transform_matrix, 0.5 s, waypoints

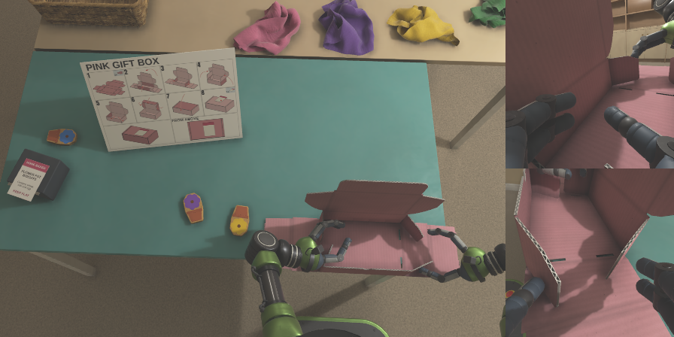R 390 -179 42, 34 81 -47, 94 -23 27, 92, tips 0 -55 146, 12 54 147, -12 54 146. L 421 68 77, 54 -83 -17, -83 -49 -24, 28, tips 0 23 145, 12 -22 146, -12 -22 146. Base. Camera 131 297 1309, 36 2 -93, 4 -100 0
right matrix: -0.106 0.935 0.338 0.390 0.534 -0.233 0.813 -0.179 0.839 0.267 -0.474 0.042; gripper: 0.092; thumb: 0.000 -0.055 0.146; index: 0.012 0.054 0.147; middle: -0.012 0.054 0.146
left matrix: -0.120 -0.834 0.538 0.421 -0.269 -0.495 -0.826 0.068 0.956 -0.244 -0.165 0.077; gripper: 0.028; thumb: 0.000 0.023 0.145; index: 0.012 -0.022 0.146; middle: -0.012 -0.022 0.146
base: 0.000 0.000 0.000

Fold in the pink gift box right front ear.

right matrix: -0.104 0.935 0.338 0.392 0.534 -0.234 0.812 -0.178 0.839 0.265 -0.475 0.042; gripper: 0.093; thumb: 0.000 -0.056 0.146; index: 0.012 0.055 0.147; middle: -0.012 0.055 0.146
left matrix: -0.180 -0.827 0.533 0.421 -0.232 -0.491 -0.840 0.068 0.956 -0.275 -0.103 0.072; gripper: 0.027; thumb: 0.000 0.024 0.146; index: 0.012 -0.022 0.147; middle: -0.012 -0.021 0.146
